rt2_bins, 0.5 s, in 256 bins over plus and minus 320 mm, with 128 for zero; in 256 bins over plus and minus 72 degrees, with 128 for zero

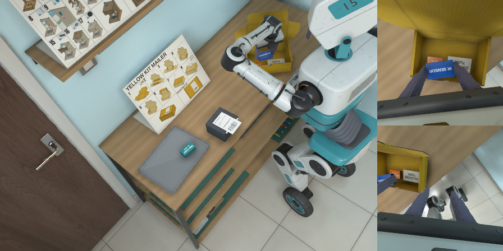R 309 -201 182, 11 13 -98, -63 -76 -17, 59. L 451 -3 108, 25 -10 -96, -41 -91 -1, 73. Base. Camera -392 933 1400, 50 -24 -83, -62 -77 -15

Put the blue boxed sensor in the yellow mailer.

0 128 128 128 128 128 128 138 134 93 127 128 128 105 115 128 128 128
